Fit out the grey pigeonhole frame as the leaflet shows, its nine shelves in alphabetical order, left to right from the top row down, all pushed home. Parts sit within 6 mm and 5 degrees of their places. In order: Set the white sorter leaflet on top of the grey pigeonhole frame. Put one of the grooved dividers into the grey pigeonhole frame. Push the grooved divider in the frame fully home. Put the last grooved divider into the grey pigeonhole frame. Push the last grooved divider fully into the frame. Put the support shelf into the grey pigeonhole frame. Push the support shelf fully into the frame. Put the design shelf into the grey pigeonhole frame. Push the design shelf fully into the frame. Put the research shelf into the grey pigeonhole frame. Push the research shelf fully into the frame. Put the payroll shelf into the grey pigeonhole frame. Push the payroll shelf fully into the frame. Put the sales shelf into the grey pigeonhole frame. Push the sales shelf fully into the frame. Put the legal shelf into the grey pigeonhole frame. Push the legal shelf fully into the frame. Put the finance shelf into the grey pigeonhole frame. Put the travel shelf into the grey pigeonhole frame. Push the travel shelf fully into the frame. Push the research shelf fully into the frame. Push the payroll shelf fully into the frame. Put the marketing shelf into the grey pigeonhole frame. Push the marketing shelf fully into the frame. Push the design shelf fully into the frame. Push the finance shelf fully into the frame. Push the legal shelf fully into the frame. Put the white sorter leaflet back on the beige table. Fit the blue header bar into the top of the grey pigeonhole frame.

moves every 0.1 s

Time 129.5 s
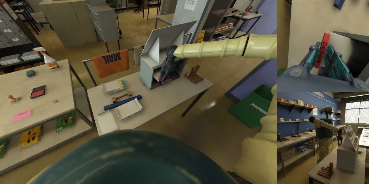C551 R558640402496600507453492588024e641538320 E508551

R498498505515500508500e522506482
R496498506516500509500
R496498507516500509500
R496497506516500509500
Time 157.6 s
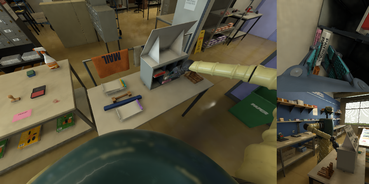C551 R583657427474584548461445574024e661567305 E508551

Re498504503
R498500501
hold
hold
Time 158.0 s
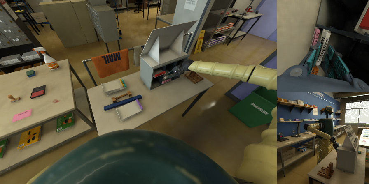C551 R582657427474583549461445574024e661567306 E508551

R503491494
R506482487500500500514
R509478478500499499500e515492478
R509482472499497499500e516496476
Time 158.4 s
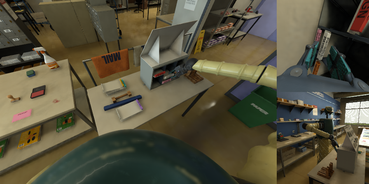C551 R585650420474583549460445573038e665565300 E508551

R500489472497493499500
R488495474495488498500
R477500474495484496500
R471502474495482496500e495497507
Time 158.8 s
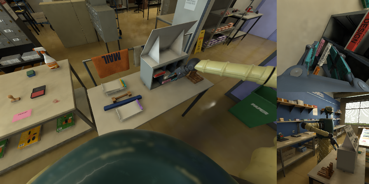C551 R579649408470587538444451567038e668562295 E508551

R468503475494482495500e493499511
R467504476495482495500
R465505477495482495500
R464505477496482495500
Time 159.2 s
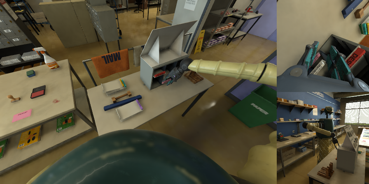C551 R567650399468591525427459555038e663561301 E508551

R462505476496482495500e484498521
R463505476496482494500e484498521
R463506476497482494500e479495524
R462506476497483494500e477494525
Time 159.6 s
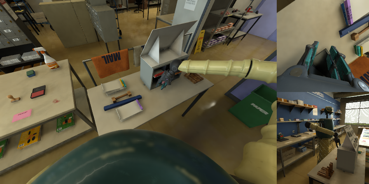C551 R548653387472595511410470531038e656559310 E508551

R462505477498483494500e475496526
R462505477499482494500e474497526
R464506477499482493500e472496526
R465507477499483493500e470495526
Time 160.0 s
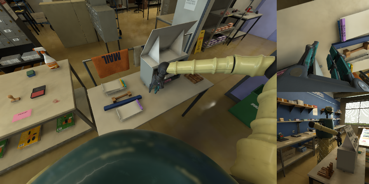C551 R534655378479598503403479509038e645557322 E508551

R465507478499483494500e469494525
R466507479500482494500e467496525
R467507479501482493500e466496524
R468508480501483494500e464496523
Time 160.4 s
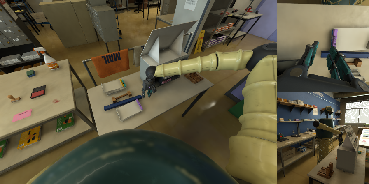C551 R517659368490600499403490479038e630555333 E508551

R470511481501483494500e464498522
R473512483502483494500e465500520
R479515486502487495500
R485516490502491497500
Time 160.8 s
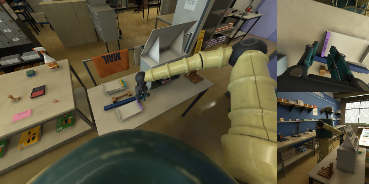C551 R507664362498600500409498460038e615555342 E508551

R492513494501494499500
R497510498
R500507499
R500505500
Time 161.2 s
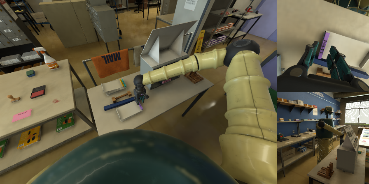C551 R505669360499600501411500455038e611556344 E508551

Re501505500
hold
hold
hold
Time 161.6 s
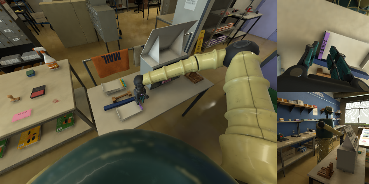C551 R505669360499600501411500455038e612557344 E508551

R499511499
R499521499500500499492
R499521500e496514504
R499516501
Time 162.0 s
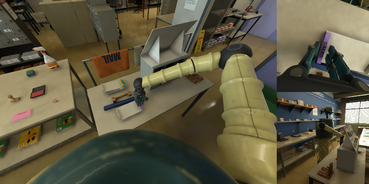C551 R505677360500600500411500455030e610561345 E508551

R500515500
R500513499
R500508499
hold
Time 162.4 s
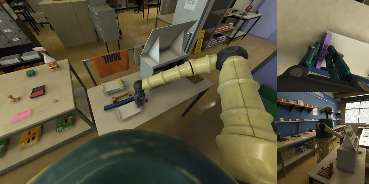C551 R505681360500600500411500455030e609564346 E508551

R500500500500500500470
hold
hold
hold
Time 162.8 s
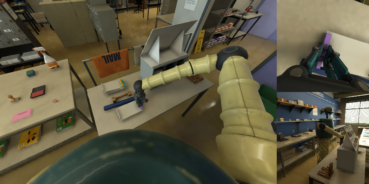C551 R505681360500600500411500455014e609564346 E508551

hold
hold
R501488500500501500500e504494498
R503477500500503500500e510488495
R510476499500508501500
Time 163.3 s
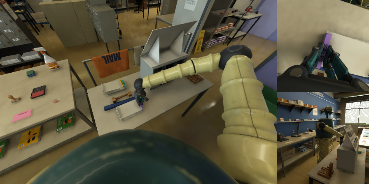C551 R506676360500600501409500458014e611562345 E508551

R518482498500513501500
R524487499500516500500
R527493499499517500500e525496486
R530496499499518500500e531500483
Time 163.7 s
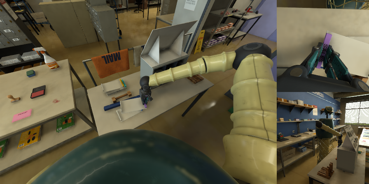C551 R515671360500600501402500478014e620558340 E508551

R533498498500518500500e530500482
R535499498500518500500e529499481
R536501498500518500500e530500479
R536502498500518500500e532502477
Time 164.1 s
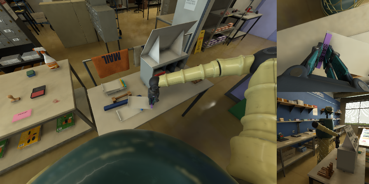C551 R533671359500600501401500510014e634558331 E508551

R537503498500518500500e529502477
R538504499499518500500e529503476
R537505499500518500500e529504475
R536505500500518500500e526502476
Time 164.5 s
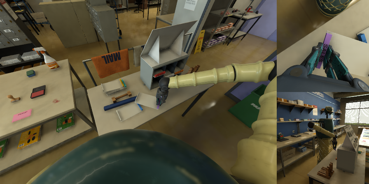C551 R550674358500600501407499537014e647559320 E508551

R535505500500517500500e524503476
R533505500500518500500e523505476
R531505501500518500500e520506478
R530505502500518500500e517504480
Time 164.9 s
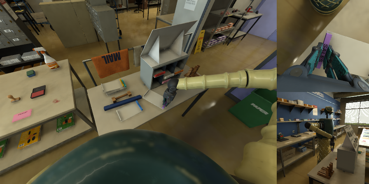C551 R563676358500600500419500559014e657561310 E508551

R528506503500518500500e516504481
R525506504500518500500e514505483
R522505506500517500500e510505487
R518505508501516500500e506506491
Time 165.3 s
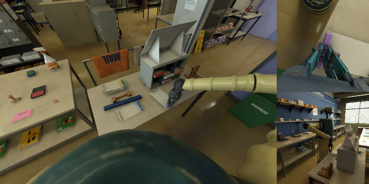C551 R575679361500600500441500580014e663563302 E508551

R513504511501515500500e504504495
R504502515500511500500e498502504
R497501517500507500500e492501511
R494501514e491501511
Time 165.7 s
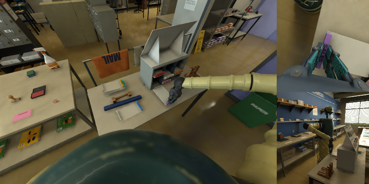C551 R577681366500600500453500588014e662565304 E508551

R494499511e496501506
R496498506
R498499503501500500500
hold
